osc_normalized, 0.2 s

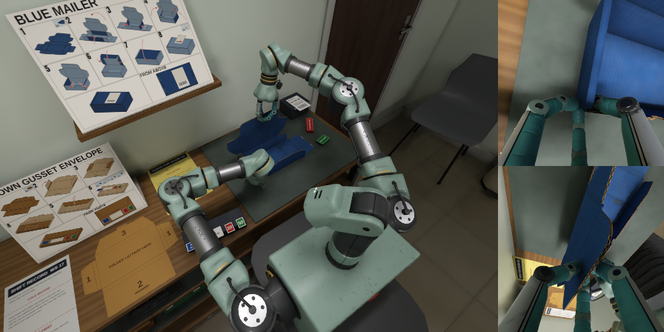R 602 -176 237, -6 23 -97, -98 15 9, 0, tips 0 -7 146, 7 4 145, -2 6 145. L 485 -57 45, 39 -12 -91, 62 -70 36, 5, tips 0 14 144, 6 -8 140, -3 -6 139. Base. Camera -42 234 862, 57 -29 -77, -52 -85 -6

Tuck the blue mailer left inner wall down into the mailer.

[0.000, 0.000, 0.000, 0.000, 0.000, 0.000, 0.43, 0.000, 0.000, 0.000, 0.000, 0.000, 0.000, 0.000, 0.000, 0.000, 0.005, 0.000, -0.015, 0.068, 0.068, 0.015, 1.00, 0.000, 0.068, 0.050, 0.071, -0.043, 0.076, -0.074, -0.043, 0.075, 0.000, 0.000, 0.000]
